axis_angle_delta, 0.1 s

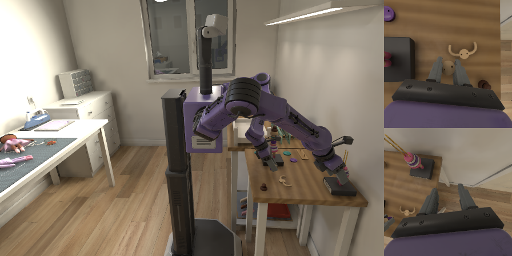R 560 -296 965, 54 18 -82, 32 -95 0, 48. L 393 -24 834, 51 -9 -86, -18 -98 0, 29. Base. Camera 134 -1096 1482, -14 92 -37, 99 13 -5

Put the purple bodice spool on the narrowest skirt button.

right position: 0.0 0.0 0.0
left position: 5.9 -2.0 4.2; rotation: 0.00 0.00 -1.00 4.0; gripper: 0.0
base: 0.0 0.0 0.0
